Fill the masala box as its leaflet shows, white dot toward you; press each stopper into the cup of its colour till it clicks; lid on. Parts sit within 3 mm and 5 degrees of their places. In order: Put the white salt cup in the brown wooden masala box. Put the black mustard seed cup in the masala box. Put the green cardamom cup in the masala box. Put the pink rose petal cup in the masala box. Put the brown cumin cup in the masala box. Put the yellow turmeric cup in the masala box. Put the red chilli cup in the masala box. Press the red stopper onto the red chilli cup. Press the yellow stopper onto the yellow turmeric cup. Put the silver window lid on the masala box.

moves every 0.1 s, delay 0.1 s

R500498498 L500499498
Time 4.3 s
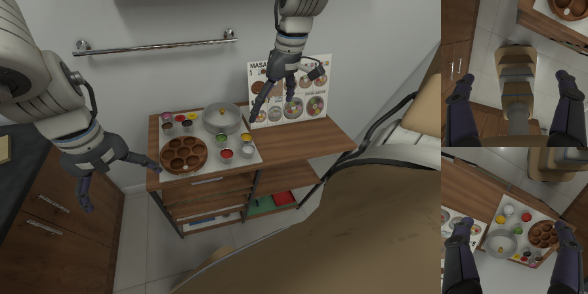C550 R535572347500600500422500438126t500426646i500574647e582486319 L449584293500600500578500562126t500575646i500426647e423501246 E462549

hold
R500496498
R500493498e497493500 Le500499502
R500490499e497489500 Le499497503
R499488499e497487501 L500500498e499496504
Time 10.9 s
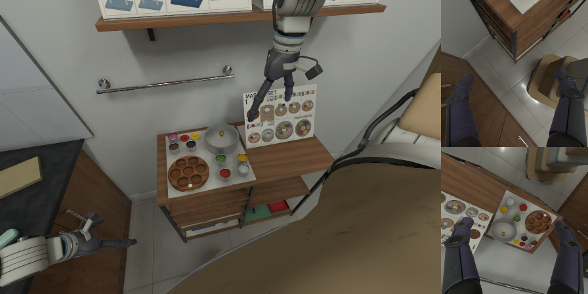C550 R535572348500600500422500438126t500426646i500574647e580484318 L414655288521587545591500458126t500575646i500426647e399592202 E462549

L501498498
L501497497
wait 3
B500500499
B501500495
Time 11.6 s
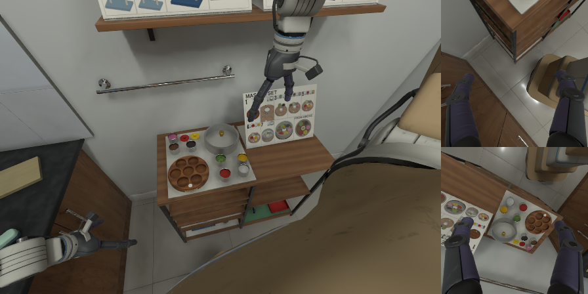C550 R535572348500600500422500438126t500426646i500574647e580484318 L414654288521587545591500458126t500575646i500426647e399592202 E462549

B502499488
B503498480
B504498473
B504498466
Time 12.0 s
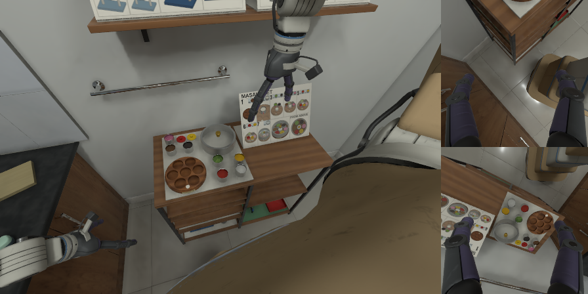C550 R535572348500600500422500438126t500426646i500574647e581484318 L414654288521587545591500458126t500575646i500426647e399592204 E462549

B505497459
B507496452
B508496448
L500499500 B508496442
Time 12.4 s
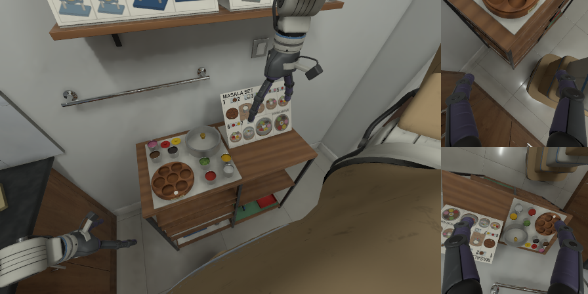C550 R535572348500600500422500438126t500426646i500574647e582484317 L414654288521587545591500458126t500575646i500426647e398592205 E462549

B508496437
B509495431
B510494428
B511494425
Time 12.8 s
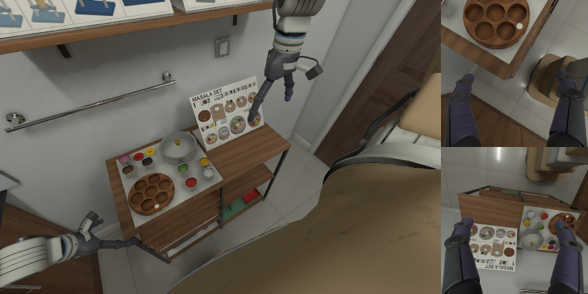C550 R535572348500600500422500438126t500426646i500574647e583484317 L414654288521587545591500458126t500575646i500426647e398592206 E462549

B511494421
B511494419
B511494417
B511493415
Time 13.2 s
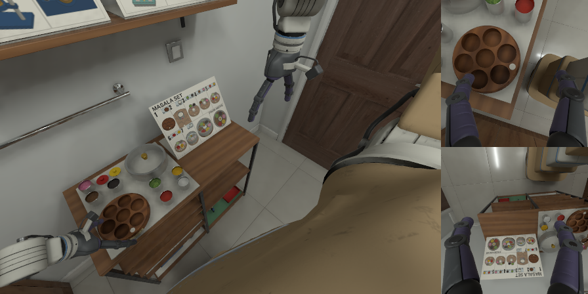C550 R535572348500600500422500438126t500426646i500574647e583484316 L414654288521587545591500458126t500575646i500426647e398592206 E462549

B511493418
B512494416
B511494419
B511494421
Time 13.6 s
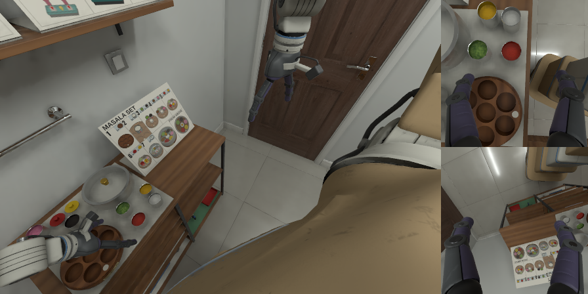C550 R535572348500600500422500438126t500426646i500574647e583484316 L414654288521587545591500458126t500575646i500426647e398592206 E462549

B511494423
B510494427
B509495430
B509495433
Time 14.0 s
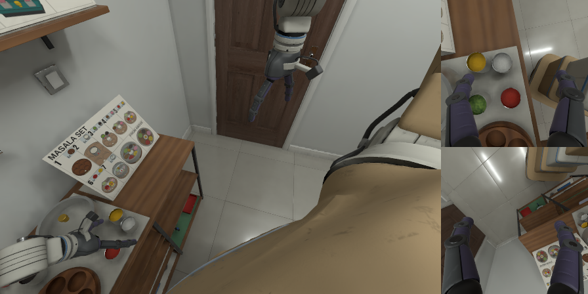C550 R535572348500600500422500438126t500426646i500574647e583484316 L414654288521587545591500458126t500575646i500426647e398592205 E462549

B509495438
B508496445
B507496450
B506497456
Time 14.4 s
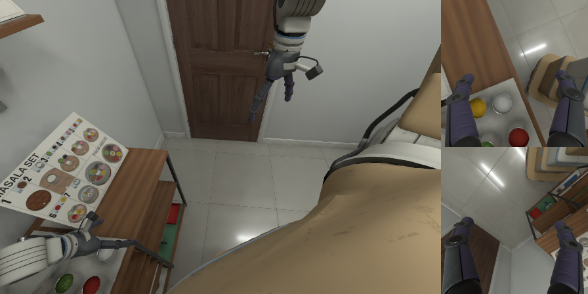C550 R535572348500600500422500438126t500426646i500574647e582484317 L414654288521587545591500458126t500575646i500426647e398592204 E462549

B505497462
B504498470
B503498476
B502499483
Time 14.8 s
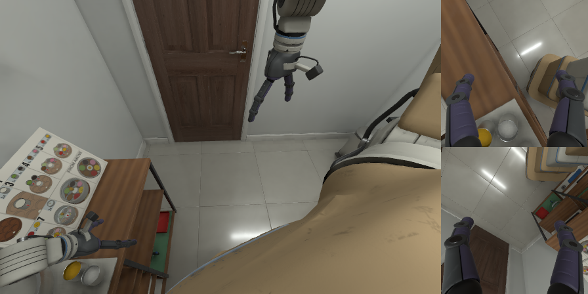C550 R535572348500600500422500438126t500426646i500574647e581484317 L414654288521587545591500458126t500575646i500426647e399592203 E462549

B501500491
hold
hold
hold
